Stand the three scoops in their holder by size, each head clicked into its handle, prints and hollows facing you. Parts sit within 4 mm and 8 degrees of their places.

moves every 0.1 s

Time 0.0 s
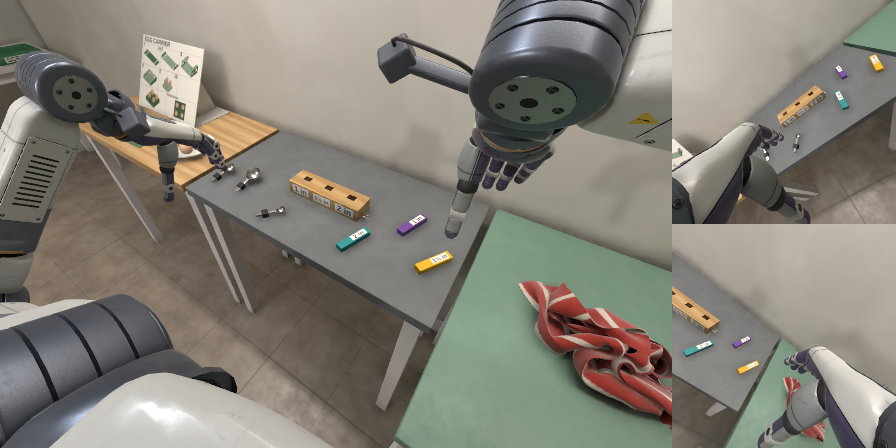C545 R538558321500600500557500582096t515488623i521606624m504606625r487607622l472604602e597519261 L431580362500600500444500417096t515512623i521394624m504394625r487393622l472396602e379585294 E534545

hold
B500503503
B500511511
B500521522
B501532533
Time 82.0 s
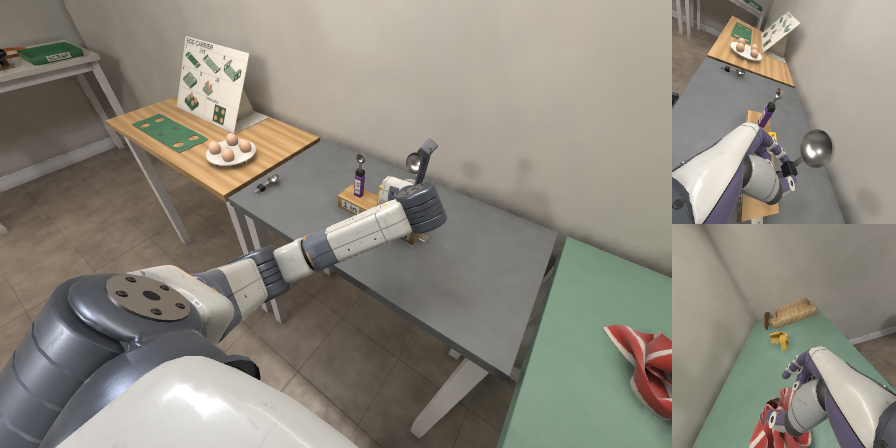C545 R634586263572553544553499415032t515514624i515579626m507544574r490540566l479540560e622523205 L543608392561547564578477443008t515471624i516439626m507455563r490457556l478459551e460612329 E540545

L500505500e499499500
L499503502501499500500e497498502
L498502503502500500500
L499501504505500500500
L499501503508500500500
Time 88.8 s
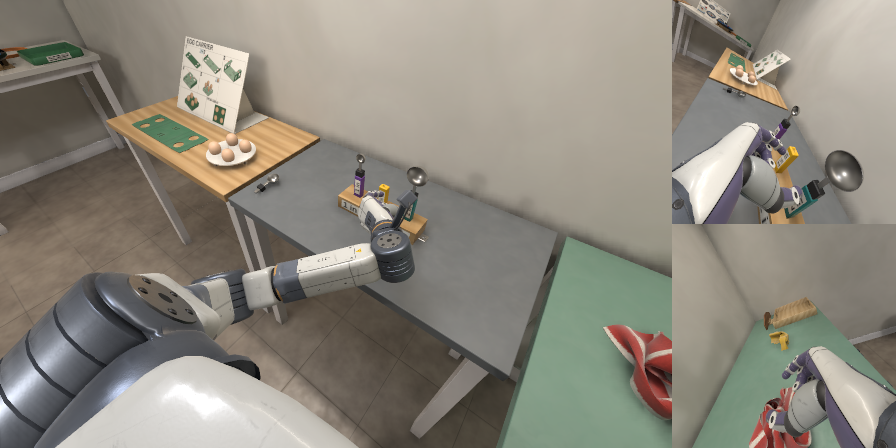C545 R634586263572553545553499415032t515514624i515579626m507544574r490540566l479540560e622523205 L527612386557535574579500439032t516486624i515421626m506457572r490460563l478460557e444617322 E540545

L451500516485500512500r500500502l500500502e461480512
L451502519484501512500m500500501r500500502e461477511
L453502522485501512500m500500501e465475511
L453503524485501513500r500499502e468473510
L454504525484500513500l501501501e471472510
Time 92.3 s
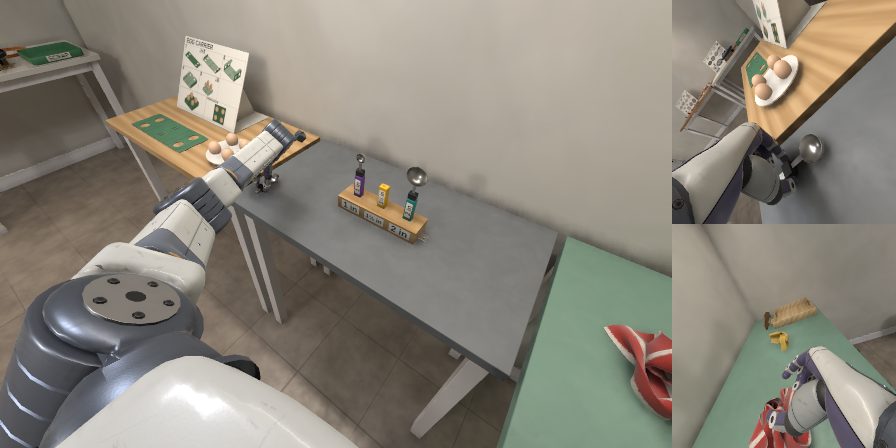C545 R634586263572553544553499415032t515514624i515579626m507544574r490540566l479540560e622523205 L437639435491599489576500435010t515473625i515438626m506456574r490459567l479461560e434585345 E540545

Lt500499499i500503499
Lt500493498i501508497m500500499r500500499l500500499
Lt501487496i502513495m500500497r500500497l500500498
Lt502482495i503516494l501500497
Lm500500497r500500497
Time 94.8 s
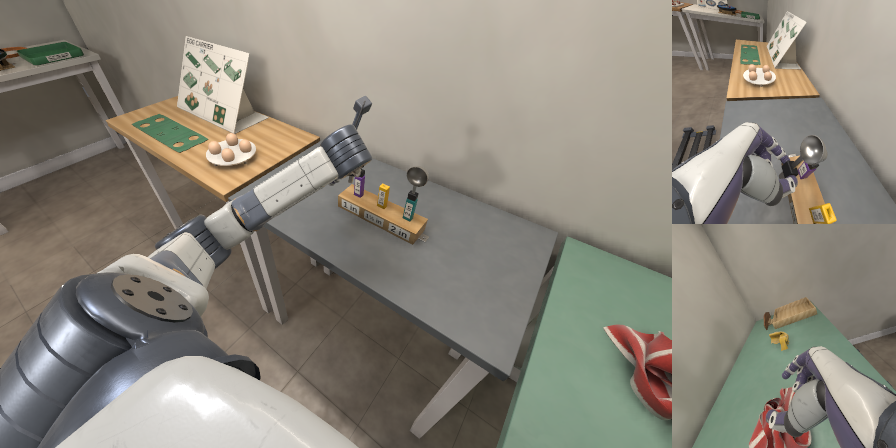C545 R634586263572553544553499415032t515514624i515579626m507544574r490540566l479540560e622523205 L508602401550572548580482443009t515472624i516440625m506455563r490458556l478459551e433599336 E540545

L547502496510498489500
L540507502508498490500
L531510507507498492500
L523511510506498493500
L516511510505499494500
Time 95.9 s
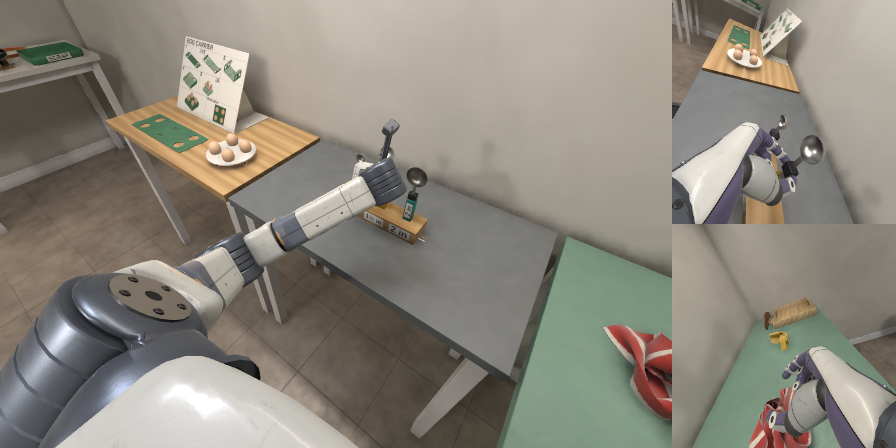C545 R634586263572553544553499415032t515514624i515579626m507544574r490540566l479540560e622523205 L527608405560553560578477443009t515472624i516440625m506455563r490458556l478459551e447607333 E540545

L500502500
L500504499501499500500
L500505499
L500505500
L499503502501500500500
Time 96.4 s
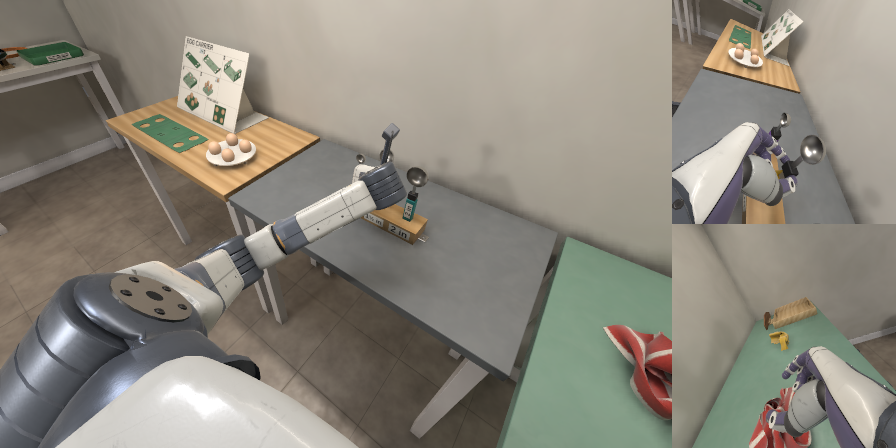C545 R634586263572553544553499415032t515514624i515579626m507544574r490540566l479540560e622523205 L527610405559553561579477443009t515472624i516440625m506455563r490458556l478459551e447608332 E540545

L499502503502500501500
L498502504505500501500
L499502503508500500500
L499503500512500500500t503483496i502515495
L500504498516500501500
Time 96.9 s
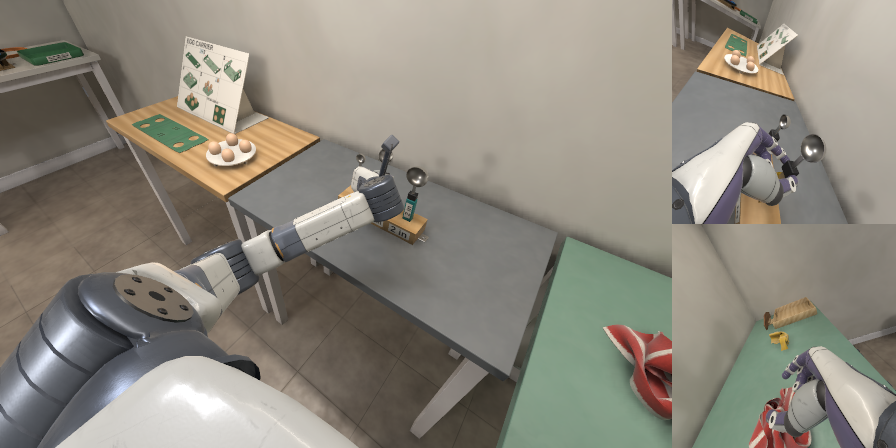C545 R634586263572553545553499415032t515514624i515579626m507544574r490540566l479540560e622523205 L526610406559544568579486440009t517472624i516440626m506455563r490458556l478459551e445609331 E540545

L500505496516500501500
L500505495514500501500
L501505494513500501500e494504495
L501505494510500502500t499485495
L501505495506500503500
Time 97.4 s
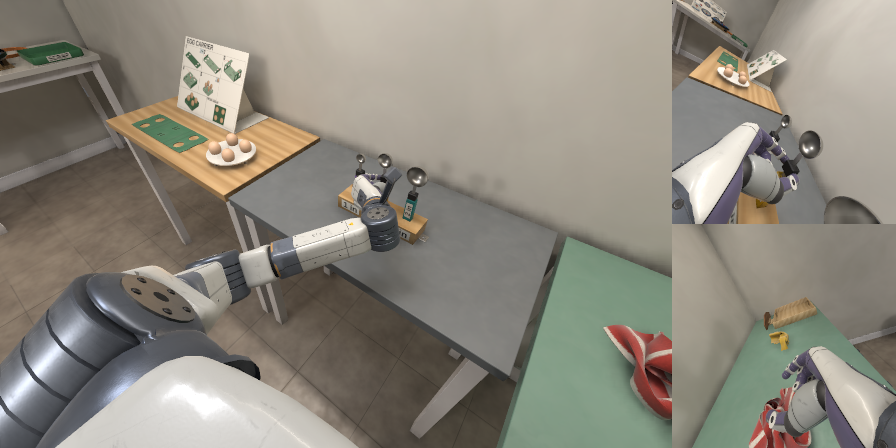C545 R634586263572553544553499415032t515514624i515579626m507544574r490540566l479540560e622523205 L527611404558530576579501439008t518471625i516440626m506455563r490458556l478459551e442611328 E540545

L501504496503500503500
hold
L500503500500500501500
hold
Lt497485496i502517494
Lt498482494i503520492
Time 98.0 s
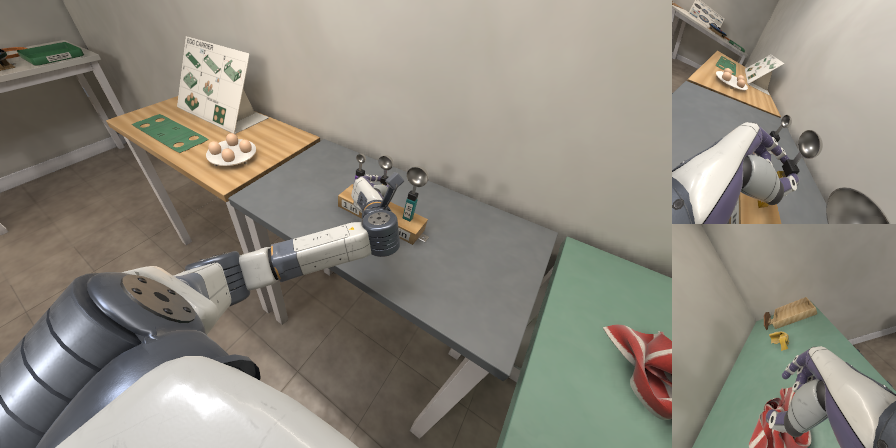C545 R634586263572553545553499415032t515514624i515579626m507544574r490540566l479540560e622523205 L527612403558529577579505439008t518471624i515440626m506455563r490458556l478459551e442612328 E540545

L500505501500500501500t499474491i505527488
L500508501t499473490i505528487
L500510500501500502500t499472489i505529487
L501508500502500503500
L501509500503500506500
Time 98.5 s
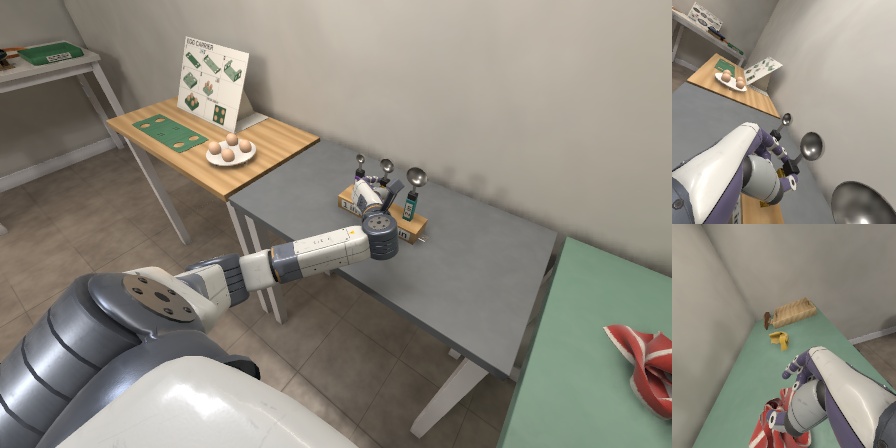C545 R634586263572553545553499415032t515514624i515579626m507544574r490540566l479540560e622523205 L527613403557528577579509439008t518471624i517440626m506455563r490458556l478459551e442612327 E540545

L501511501503500507500
L500512501503500506500
L500513502502500505500
L500515502
L500514502499499502500
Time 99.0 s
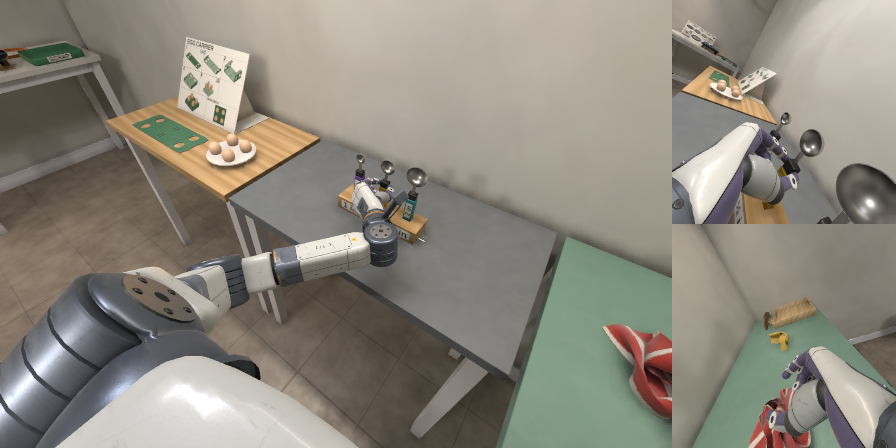C545 R634586263572553545553499415032t515514624i515579626m507544574r490540566l479540560e622523206 L527615403555527579577519440007t520470624i518440626m506455563r490458556l478459551e442613327 E540545

L500514502499499502500t495473490
L500515502
L500515502t497473490
L500516502
L500501503499500501500
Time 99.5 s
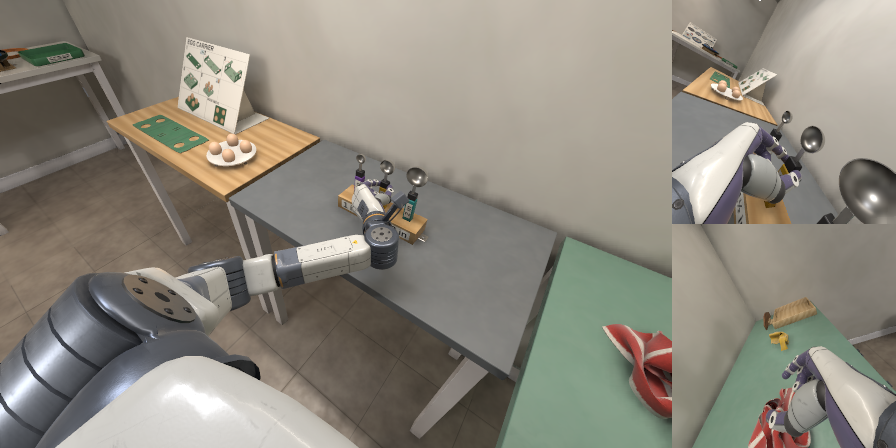C545 R634586263572553545553499415032t515514624i515579626m507544574r490540566l479540560e622523206 L527616403554526580578520440006t525469624i518439626m506455563r490458556l478459551e443613327 E540545

hold
hold
L500502501
hold
hold
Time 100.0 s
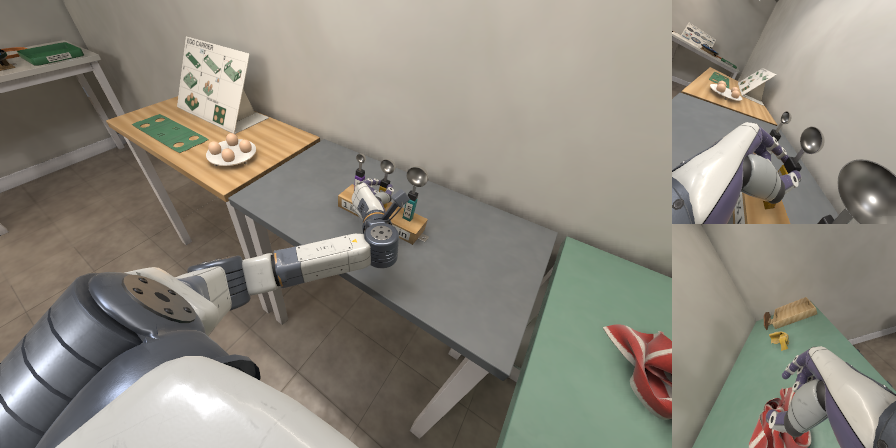C545 R634586263572553545553499415032t515514624i515579626m507544574r490540566l479540560e622523205 L527616403555527579577520440007t523469624i517439626m506455563r490458556l478459551e442613327 E540545

L500501501495500497500
L499500501491500493500
L499499501490500490500
L499498501492499490500t498473490
L499497501495499494500
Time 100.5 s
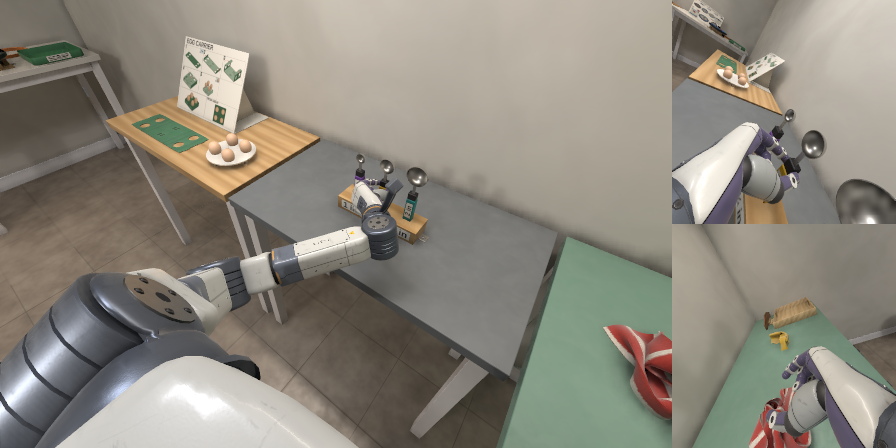C545 R634586263572553545553499415032t515514624i515579626m507544574r490540566l479540560e622523205 L527615403558530576579503439007t520470624i517439626m506455563r490458556l478459551e442614326 E540545

L500496501498500498500t501473489
L500496501
hold
Lt502472489
hold
hold
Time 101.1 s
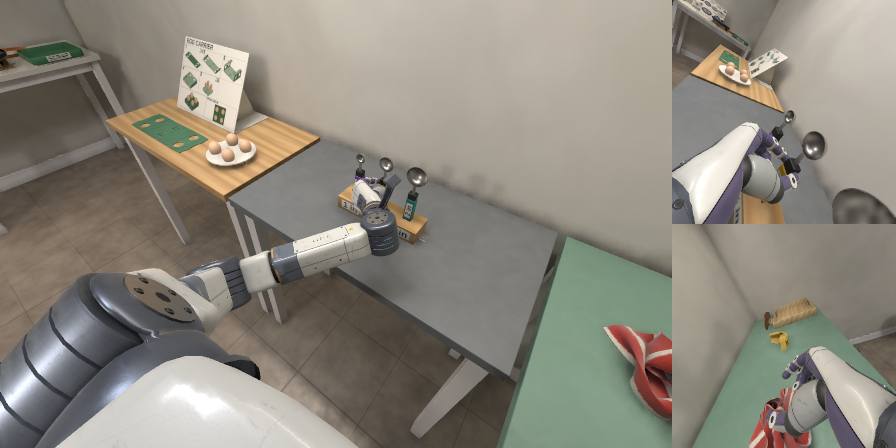C545 R634586263572553544553499415032t515514624i515579626m507544574r490540566l479540560e622523205 L527614403558530575579501439007t520470624i517439626m506455563r490458556l478459551e442613326 E540545

L500502500t503472489
L500504500
hold
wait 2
L500500499t502485496i501515495
Lt501500500i500501500
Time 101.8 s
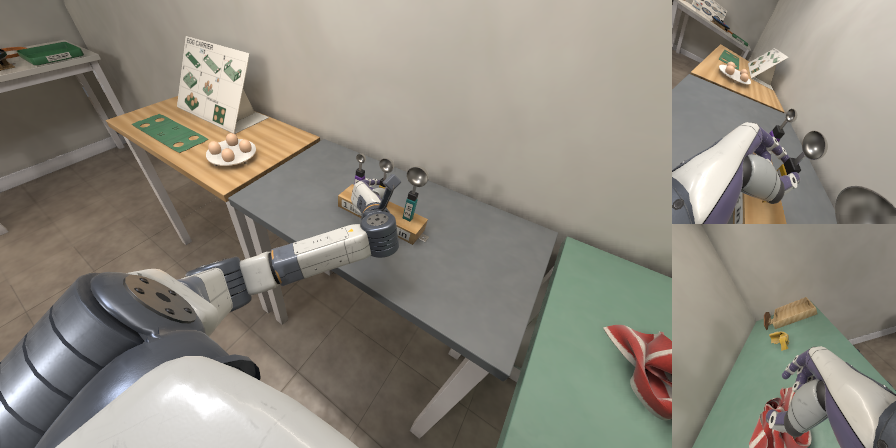C545 R634586263572553544553499415032t515514624i515579626m507544574r490540566l479540560e622523205 L527615403558530576579501439008t521470624i517439626m506455563r490458556l478459551e442614325 E540545

L499499498t500502500i500498500
L497498496t500504500i500496500e496497502
L494496493t499509500i500489499m500500502r500501502l500501502
L490493490t496518499i499481498m500501506r500503503l500501504
L483490488499500500500t496512500i499486499m500502508r500502506l500501503
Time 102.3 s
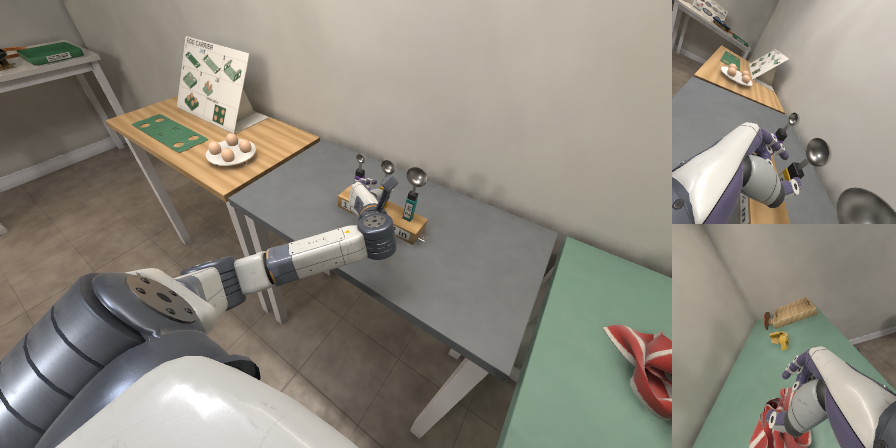C545 R634586263572553544553499415032t515514624i515579626m507544574r490540566l479540560e622523205 L524613400558530575579501439024t519480625i517427626m506455566r490459558l478459553e439613325 E540545

L475486490498500501500t497506500m500501507r500501504l501501505
L466482495496500503500t498500500i499500500m500500505e466484503
L458480499495500504500r500500502l501501504e460476505
L453479502495500504500t499499500r500500502l500500502e456471504
L453478504495500504500m500500501r500500502e455467502
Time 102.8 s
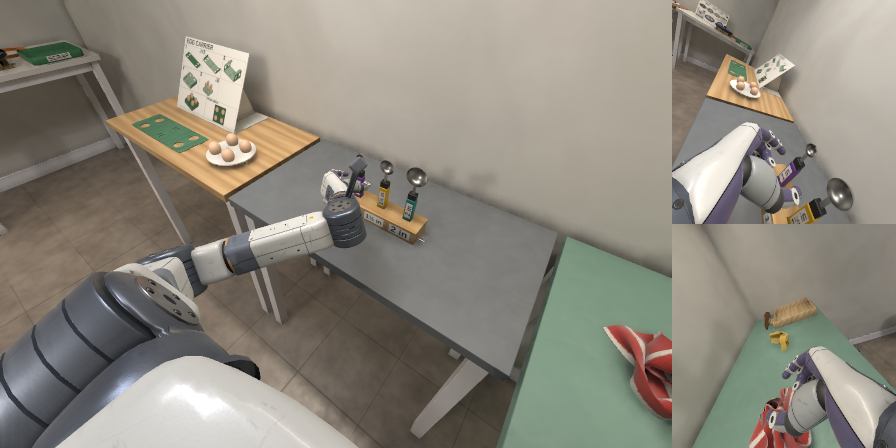C545 R634586263572553545553499415032t515514624i515579626m507544574r490540566l479540560e622523205 L506605398557538573579500439032t516486624i515421625m506456573r490460563l479461559e421604326 E540545

L454479505495500504500r500500502l500500501e457463501
L457482505495500503500r500500502e459459499
L463486505495500503500e466464496
L468489505496500503500e474477491
L474494504497500503500e482492488
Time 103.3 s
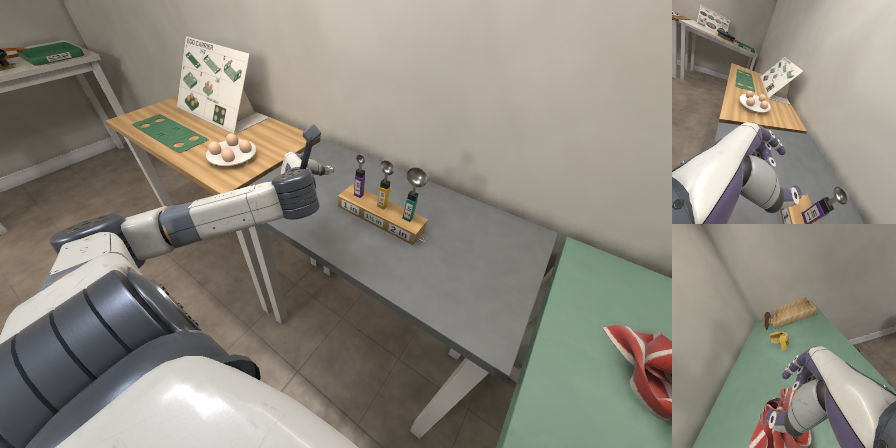C545 R634586263572553545553499415032t515514624i515579626m507544574r490540566l479540560e622523205 L485596400554547570579500438032t515486624i515421625m506456574r490460566l479461560e402586325 E540545

L480499503498500502500e489502487
L489501502e495504491
L496501501
hold
hold
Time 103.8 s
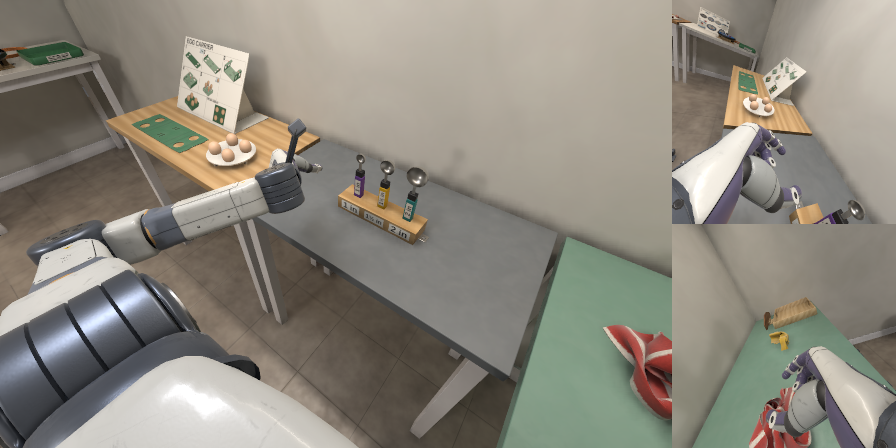C545 R634586263572553545553499415032t515514624i515579626m507544574r490540566l479540560e622523205 L479596401554549569579500438032t515486624i515421625m506456574r490460566l479461560e399587321 E540545

hold
hold
hold
hold
hold
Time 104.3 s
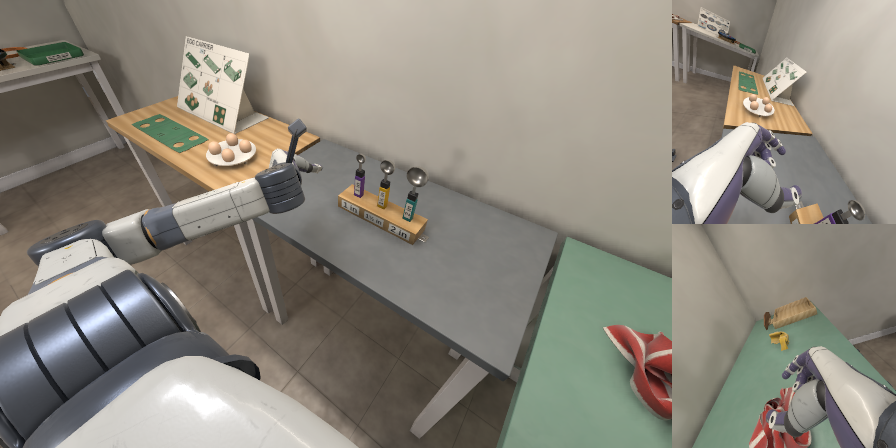C545 R634586263572553544553499415032t515514624i515579626m507544574r490540566l479540560e622523205 L479596401554549569579500438032t515486624i515421625m506456574r490460566l479461560e399587321 E540545

done
